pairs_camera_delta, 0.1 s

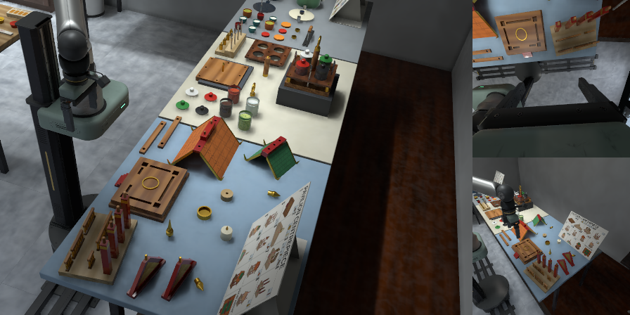R -440 -120 1411, -10 74 66, -31 61 -73, 110. Base. Camera 2149, 10 -74 -66

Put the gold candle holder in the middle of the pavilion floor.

position x=+4 y=+3 z=+2
